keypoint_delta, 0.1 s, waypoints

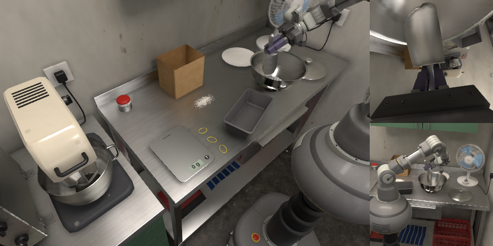R 365 519 889, -79 56 -24, 32 5 -95, 17. Camera 734, 0 75 66, 100 0 0

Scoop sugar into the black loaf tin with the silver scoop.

R508549502506502490495501522
